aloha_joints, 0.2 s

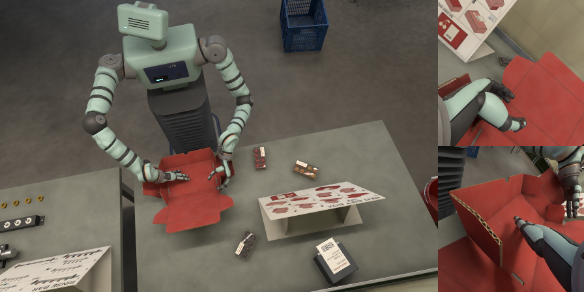R joints 104 36 -130 79 -25 32 91, 519 -96 806, 1 -17 -99, 0 99 -17, 25, tips 46 87 63, 23 120 81, 4 129 85. L joints 29 25 -17 101 41 -57 124, 601 117 906, 45 -86 -26, -75 -51 42, 43, tips 13 -13 105, 18 -67 105, 4 -69 105. Torso joints 234. Base. Camera 1011 179 2096, -44 -1 -90, 17 98 -9
[0.510, 0.435, -0.297, 1.767, 0.714, -1.003, 2.164, 0.53, 0.013, -0.013, 0.105, 0.018, -0.067, 0.105, 0.004, -0.069, 0.105, 1.813, 0.623, -2.262, 1.372, -0.438, 0.560, 1.594, 0.31, 0.046, 0.087, 0.063, 0.023, 0.120, 0.081, 0.004, 0.129, 0.085, 0.234, 0.000, 0.000, 0.000]

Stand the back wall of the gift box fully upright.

[0.506, 0.417, -0.305, 1.744, 0.689, -0.968, 2.150, 0.55, 0.013, -0.010, 0.105, 0.018, -0.067, 0.105, 0.004, -0.068, 0.105, 1.824, 0.587, -2.299, 1.351, -0.444, 0.568, 1.627, 0.12, 0.047, 0.088, 0.063, 0.023, 0.121, 0.081, 0.002, 0.110, 0.101, 0.233, 0.000, 0.000, 0.000]
